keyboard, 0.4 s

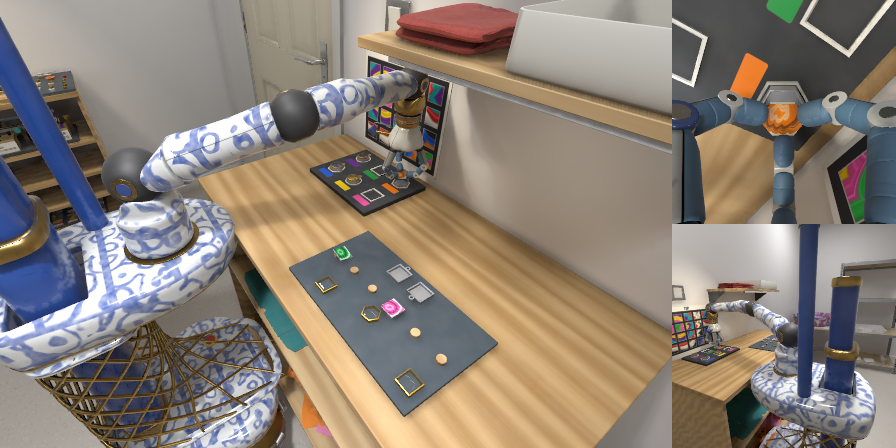R 171 515 853, 0 100 0, 83 0 55, 26, tips 0 -22 133, 18 10 132, -17 10 133. Base. Camera 556, -1 63 78, 100 2 0

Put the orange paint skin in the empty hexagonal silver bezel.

> f4 s1 x15
